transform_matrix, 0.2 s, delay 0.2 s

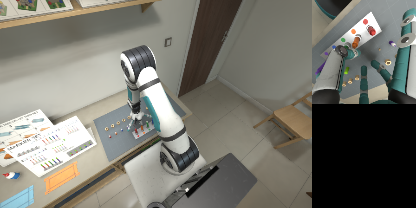R 479 7 135, -1 0 -100, 100 0 -1, 36, tips 0 -27 146, 109 -35 133, 15 21 146, -15 21 146, -110 -36 132. Base. Camera 4 146 1000, 50 -33 -80, -55 -84 0
matrix: 0.000 1.000 -0.006 0.479 1.000 0.000 -0.003 0.007 -0.003 -0.006 -1.000 0.135; gripper: 0.036; thumb: 0.000 -0.027 0.146; index: 0.109 -0.035 0.133; middle: 0.015 0.021 0.146; ring: -0.015 0.021 0.146; little: -0.110 -0.036 0.132
base: 0.000 0.000 0.000

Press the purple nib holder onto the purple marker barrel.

matrix: 0.000 1.000 -0.003 0.526 1.000 0.000 0.002 0.079 0.002 -0.003 -1.000 0.097; gripper: 0.037; thumb: 0.000 -0.026 0.146; index: 0.113 -0.037 0.130; middle: 0.016 0.021 0.146; ring: -0.016 0.021 0.146; little: -0.113 -0.037 0.130
